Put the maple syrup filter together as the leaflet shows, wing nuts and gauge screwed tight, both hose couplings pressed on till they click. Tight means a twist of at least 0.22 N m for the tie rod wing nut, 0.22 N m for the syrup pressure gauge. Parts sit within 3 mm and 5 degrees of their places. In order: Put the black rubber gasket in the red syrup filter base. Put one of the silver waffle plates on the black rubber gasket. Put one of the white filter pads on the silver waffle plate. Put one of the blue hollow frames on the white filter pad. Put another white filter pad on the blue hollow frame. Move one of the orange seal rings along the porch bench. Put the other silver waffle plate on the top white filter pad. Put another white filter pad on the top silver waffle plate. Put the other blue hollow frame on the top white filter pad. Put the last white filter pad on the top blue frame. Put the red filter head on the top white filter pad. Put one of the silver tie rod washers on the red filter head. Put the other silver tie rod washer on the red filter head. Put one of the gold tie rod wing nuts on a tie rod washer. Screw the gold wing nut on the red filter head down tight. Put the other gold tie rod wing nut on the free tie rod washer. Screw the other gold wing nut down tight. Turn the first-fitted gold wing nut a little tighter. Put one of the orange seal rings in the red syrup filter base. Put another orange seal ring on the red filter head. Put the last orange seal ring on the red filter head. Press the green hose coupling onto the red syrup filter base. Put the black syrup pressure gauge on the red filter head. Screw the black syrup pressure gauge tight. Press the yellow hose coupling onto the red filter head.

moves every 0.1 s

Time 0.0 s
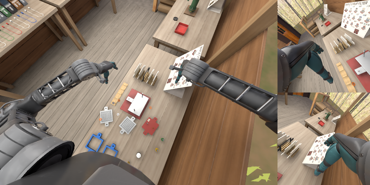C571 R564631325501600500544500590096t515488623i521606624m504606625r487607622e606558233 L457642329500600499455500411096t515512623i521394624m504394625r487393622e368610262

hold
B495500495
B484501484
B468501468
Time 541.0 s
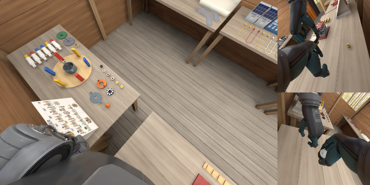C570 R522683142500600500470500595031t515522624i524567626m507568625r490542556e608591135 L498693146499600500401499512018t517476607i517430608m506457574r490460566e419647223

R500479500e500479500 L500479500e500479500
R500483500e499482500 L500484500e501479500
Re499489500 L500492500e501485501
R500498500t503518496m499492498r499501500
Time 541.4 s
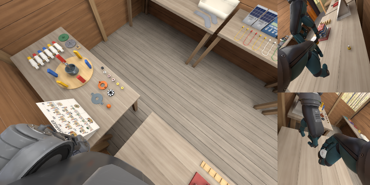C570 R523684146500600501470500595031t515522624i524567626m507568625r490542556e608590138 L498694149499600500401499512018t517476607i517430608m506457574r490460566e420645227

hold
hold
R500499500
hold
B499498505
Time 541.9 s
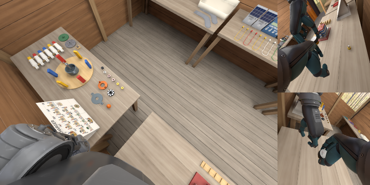C570 R523684146500600500470500595030t516522624i524567626m506567625r489543556e608590138 L498694149499600500401499512018t517476607i517430608m506457574r490460566e420645227

B498494515
B497489527
B495484539
B493479549
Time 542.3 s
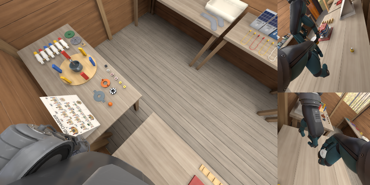C570 R525684146500600501469500595030t516522624i524567626m506567625r489543556e609590139 L500694149499600500401499510018t517476607i517430608m506457574r490460566e421645225

B491475558
B488473566
B486471572
B484469577
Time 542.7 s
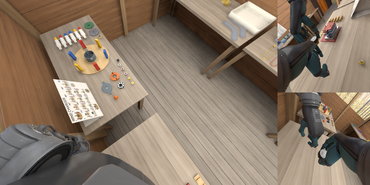C571 R523686144500600500468500595030t516522624i524567626m506567625r489543556e608592139 L498696147499600499400499509018t517476607i517430608m506457574r490460566e419647223

B481469580
B479470581
B478471580
B477474577
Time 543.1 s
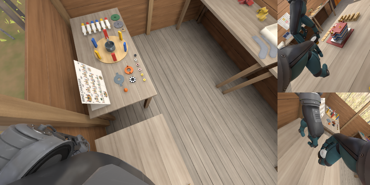C570 R521684143500600500468500595030t516522624i524567626m506567625r489543556e606590138 L496694146499600500401499510018t517476607i517430608m506457574r490460566e417645223

B477477572
Rt501519496 B478480566
B480484559
B483488550
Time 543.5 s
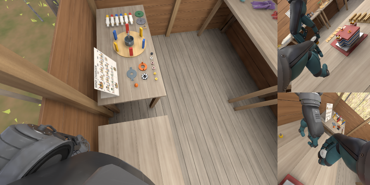C571 R522686144500600500468500595030t515522624i524567626m506567625r489543556e606592138 L497696147499600499400499510018t517476607i517430608m506457574r490460566e417647223

B487491539
B490494528
B494496516
hold
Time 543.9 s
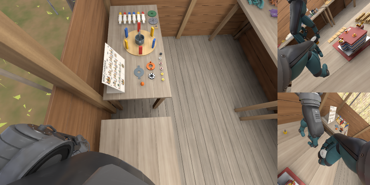C570 R520685149500600500470500595030t515522624i524567626m506568625r489543556e605591142 L495695152499600500401499512018t517476607i517430608m506457574r490460566e417646230

hold
hold
hold
hold
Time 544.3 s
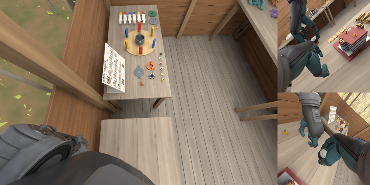C570 R519685149500600500470500595030t515522624i524567626m506568625r489543556e604591142 L495695152499600500401499512018t517476607i517430608m506457574r490460566e417646230

hold
R498505488500491500500
R496510475500480500500
R494514465500472500500
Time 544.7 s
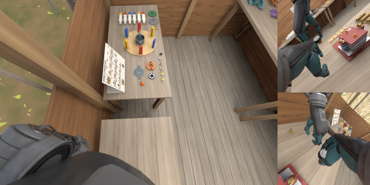C570 R519687144500600501458500591030t515522624i524567626m506568625r489543556e604591142 L495695152499600500401499512018t517476607i517430608m506457574r490460566e417646230

R493516460500468500500
R492518457500466500500
R493518457500466500500 L501502499500501500500
R493517457500466500500 L507510495500506500500
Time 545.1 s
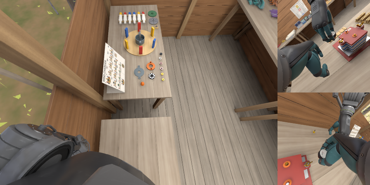C570 R516694127500600501421499561030t515522624i524567626m506568625r489543556e603593142 L495695152499600500401499513018t517476607i517430608m506457574r490460566e417646230

R493517457499466500500 L515520489500511500500
R493517457499466499500 L524530483500517500500
R492517459499467500500 L528535480500521500500
R494514466499473500500e491514499 L525530484500518499500
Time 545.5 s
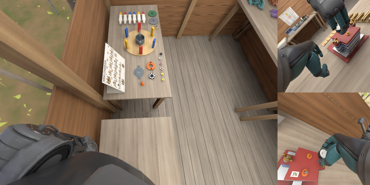C570 R513701109500600501401500516030t515522624i524567626m506568625r489543556e600599140 L504707146499600501406499535018t517476607i517430608m506457574r490460566e429647229

R496510476499480500500 L517520489499513499500
R497506487500488500500 L508511494499507500500e508499495
R498502494 L503505497e498500493
R499500497499499500500 L500502498499501500500e496500496
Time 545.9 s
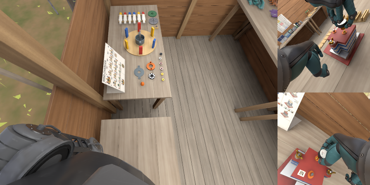C570 R512704102500600501400500496030t515522624i524567626m506568625r489543556e598602140 L508712143500600500411500546018t517476607i517430608m506457574r490460566e434646227

hold
L500500501500500500500
hold
hold
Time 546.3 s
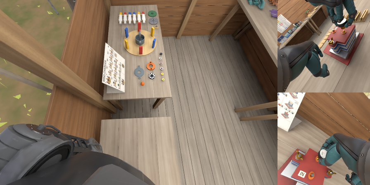C570 R511704101500600500400500496030t515522624i524567626m506568625r489543556e598602140 L508713143500600500411500546018t517476607i517430608m506457574r490460566e434646227

hold
R500501500
R501504501
R501506501
R501506501
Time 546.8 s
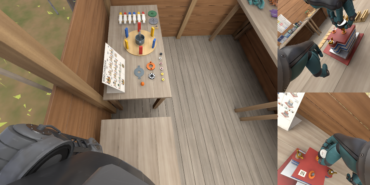C570 R512706102500600500400500496030t515522624i524567626m506568625r489543556e597602140 L508713143500600500411500546018t517476607i517430608m506457574r490460566e434646227

R501505500
R501505500
R500506500
R499506501
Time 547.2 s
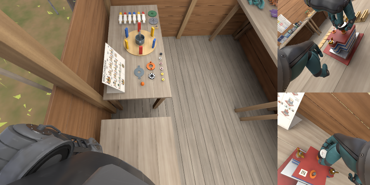C570 R512708102500600500400500496030t515522624i524567626m506568625r489543556e597604141 L508713143500600500411500546018t517476607i517430608m506457574r490460566e434646227

R500506501
R501505500
R500504500
R500500500
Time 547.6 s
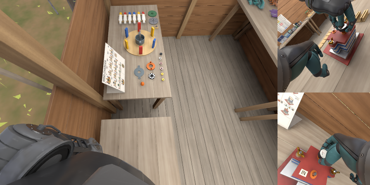C570 R512710102500600500400500496030t515522624i524567626m506567625r489543556e596605141 L508713143500600500411500546018t517476607i517430608m506457574r490460566e434646227

hold
hold
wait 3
R501500500500513499500
R501501500500527499500t501520495i498489497m501492497
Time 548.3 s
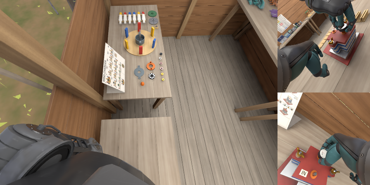C570 R512710102500600500400500503030t515522624i524567626m506568625r489543556e596605140 L508713143500600500411500546018t517476607i517430608m506457574r490460566e434646227

R500500500500534500500
R500500500501541501500
R500501500501549500500e474514486
R500500500500554500500
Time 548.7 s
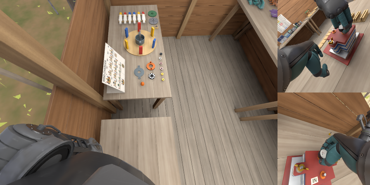C570 R512710102500600500418500558030t513522624i524567626m507568625r489543556e588609136 L508713143500600500411500546018t517476607i517430608m506457574r490460566e434646227

R500500500500556500500
R500501500500556500500
R500500499500556499500t505520495m499491497e456507480
R500500499500557499500
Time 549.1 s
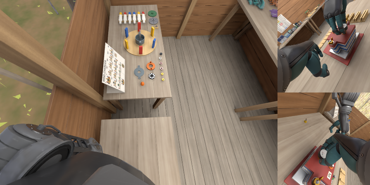C570 R512710102499600500475499597030t513522624i524567626m507568625r489543556e572612128 L508712143500600500411500546018t517476607i517430608m506457574r490460566e434646227

R499500499500557499500
R499500499499556499500
R499500499499556500500e471498491
R499500499500556500500
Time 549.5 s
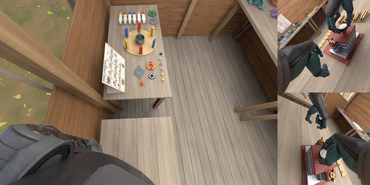C570 R512710102500600500554500584030t514522624i524567626m507568625r489543556e558612122 L508713143500600500411500546018t517476607i517430608m506457574r490460566e434646227

R499500499499556500500
R498500500499557500500e490494493
R498500500499557500500
R498500500500556500500
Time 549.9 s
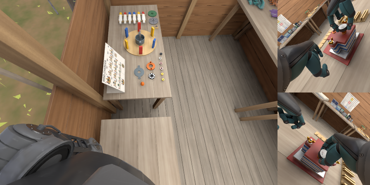C570 R512710102501600500600499508030t514522624i524567626m507568625r489543556e553609119 L508713143500600500411500546018t517476607i517430608m506457574r490460566e434646227

R499500500500555501500t504518496m500492497e505489495
R499500500500536501500t502508499i499495499m500496499
R499499501499509501500t499500500i500501500m500501500
R499499501499479500500t500498500i500503500m500503500
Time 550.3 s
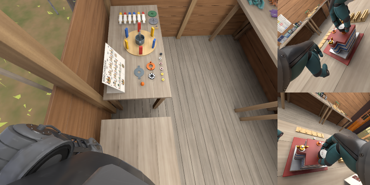C570 R512710102500600500592500460032t515521625i524568626m507569626r489543556e554607118 L508713143500600500411500546018t517476607i517430608m506457574r490460566e434646227

R499499501500455500500t500496500i500504500m500505500
R499500500500443500500t500494500i500508500m500508500r500499503e497512506
R499500500500441500500t500497500r501498506
R500501501500441500500i500504500m500503500r501497507
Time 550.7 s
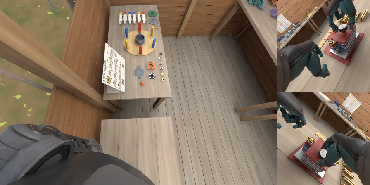C570 R512710102500600500595500532045t514516625i524576626m507576626r489542559e553610120 L508713143500600500411500546018t517476607i517430608m506457574r490460566e434646227

R500500499500441500500r500498506e514508508
R501500499500441500500t501501500r500499504
R501501500500442500500
R501500500500442500500i500499500
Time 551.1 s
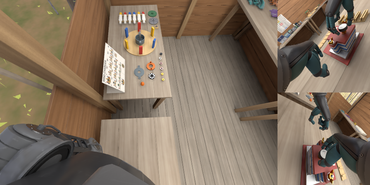C570 R512710102501600500537499593045t515517625i524577626m507577626r490540565e561612123 L508713143500600500411500546018t517476607i517430608m506457574r490460566e434646227

R500500500500441500500r500500501e541501518
R500500500499441500500
R500501501499441501500t500503500i500496500m500497500
R500500500499441501500t500505500i500493500m500494500
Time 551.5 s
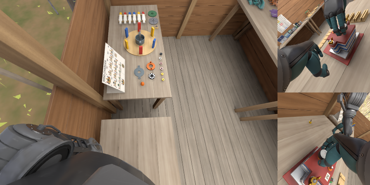C570 R512710102501600500453500589043t515518625i524575626m507576626r490540566e579612131 L508713143500600500411500546018t517476607i517430608m506457574r490460566e434646227

R500501500500442501500t500505500i499493500e541491525
R500500501500458501500t500505500i499493500m500494500
R500500502499481501500t500505500i500497500m500494500
Rt500500499i500498499m500494499
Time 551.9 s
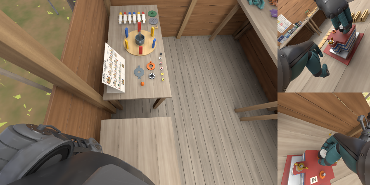C570 R512710102501600501412500547033t515521625i524569626m507570626r490540566e591609138 L508712143500600500411500546018t517476607i517430608m506457574r490460566e434646227

Rt500507499i500494499m500498499
Rt500514497i499491498m499495498r500500497
Rt501516497m499495498
Rt501516497i499491498m500494498r500500497
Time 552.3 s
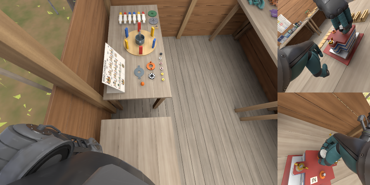C570 R512710102500600500412500547031t515522625i524568626m506569626r490540564e591609138 L508712143500600500411500546018t517476607i517430608m506457574r490460566e434646227

Rr500500497
R499500500500501500500
R499500500500516500500r500500497
R499500500500536500500
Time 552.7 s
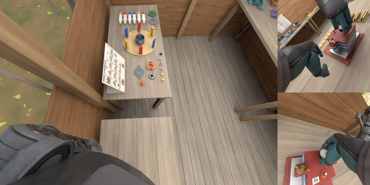C570 R512710102500600500420500560031t514522625i525568626m507569625r490540560e589609137 L508712143500600500411500546018t517476607i517430608m506457574r490460566e434646227

R499500500500549500500i498491498m499493498r500501497
R500500500500554500500t503518495i498490497m499492497
R500500500501555500500t504520495i498489497r500501498e457509480
R500500500501554499500t504521495m500491497r500501498
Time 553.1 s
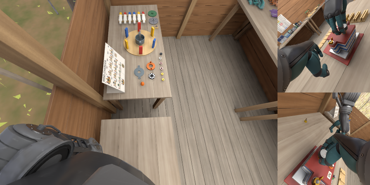C570 R512710102500600500484499599031t514522624i524568626m506568625r490541557e574612129 L508712143500600500411500546018t517476607i517430608m506457574r490460566e434646227

R499500500500554499500i498488497
R499500500500555500500r500501499
R499500500500555500500r500502499e468499489
R499500499500554500500
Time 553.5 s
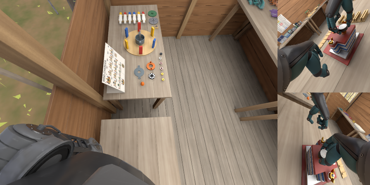C570 R512710102500600500559500581030t514523624i524568626m506569625r490543556e560612123 L508712143500600500411500546018t517476607i517430608m506457574r490460566e434646227

R499500500500554499500
R499500500500554499500e485495494
R499500500500555500500t505520495
R499500500500555500500
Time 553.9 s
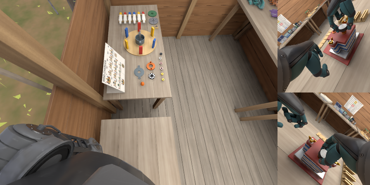C570 R512710102500600501599500516030t515523624i524568626m506569625r490544555e553610120 L508712143500600500411500546018t517476607i517430608m506457574r490460566e434646227

R499500500500554500500e502490495
R499500500500553501500t504519495i498489497m500492497
R499499501500535501500t501508499i499495499m500496499
R499498501500508500500t499500500i500501500m500501500
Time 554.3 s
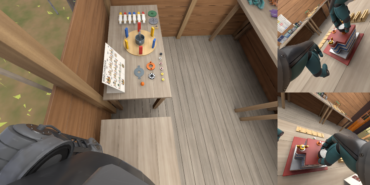C570 R512710102500600500591500459031t515522625i524568626m506569625r490544555e554606117 L508713143500600500411500546018t517476607i517430608m506457574r490460566e434646227

R499499501500478500500t500497500i500502500m500503500
R499499500500455500500t500496500i500504500m500504500e496511506
R500500500500444500500t500493499i500509499m500507499r500498503
R500500501500441500500t500496500i499508499r500499505
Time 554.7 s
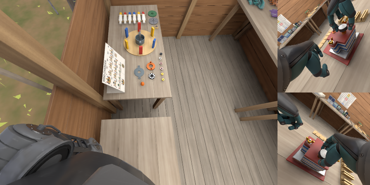C570 R512710102500600500598500522043t515517624i524576626m506575625r490542557e553610119 L508713143500600500411500546018t517476607i517430608m506457574r490460566e434646227

R500500500500441499500t500499500i499504499m500503500r500499505
R501500500500441499500i499499500r500499506e514509509
R501501500500441500500i500498500r500499505
R501501500500441500500r500499504
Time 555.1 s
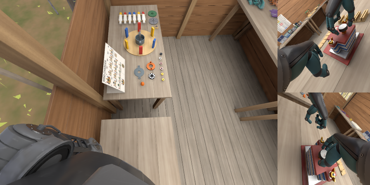C570 R512710102501600500546499589045t515517625i524577625m506577625r490541564e558613123 L508713143500600500411500546018t517476607i517430608m506457574r490460566e434646227

R500500499500441500500
R500500500500442501500r500499501e541501517
R501500500499442501500r500499501
R501500500499441500500t500503500i500498500m500497500
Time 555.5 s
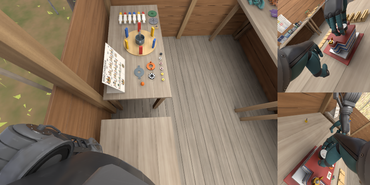C570 R512710102501600500463500593044t515517625i524577625m506577625r490540566e574613129 L508713143500600500411500546018t517476607i517430608m506457574r490460566e434646227

R500500500500441500500t500505500i500495500m500495500e545492525
R500501501500442501500t500505500m500495500
R500501501499458501500t500505500i500495500m500495500
R499500501499481501500t500499500i500495500m500495500
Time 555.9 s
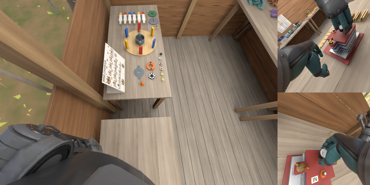C570 R512710102501600501412500548034t515522625i524571625m506571626r490540566e590609137 L508713143500600500411500546018t517476607i517430608m506457574r490460566e434646227

Rt500499500i500499500m500495500
Rt500507499i500499500m500498499
Rt501516497i499496499m500497498r500500497
Rt501519496i499494499m500496498
